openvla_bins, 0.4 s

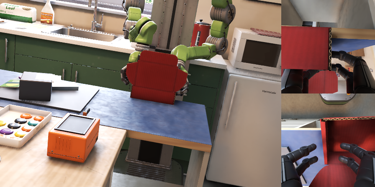R -24 -34 1486, -19 97 13, 98 19 -5, 57, tips 18 -36 135, 18 38 137, -18 35 135, -18 -35 135. L 149 -4 1485, -17 73 -66, 98 17 -6, 5, tips 19 9 129, 18 -12 129, -18 -6 130, -18 4 130. Base. Camera 452, 14 -95 -29

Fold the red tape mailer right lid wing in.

118 98 135 128 111 98 99 128 131 125 128 125 125 128 126 127 128 129 127 128 128 128 128 128 128 0 128 128 128 128 128 128 128 128 128 128 128 128 128 128 128
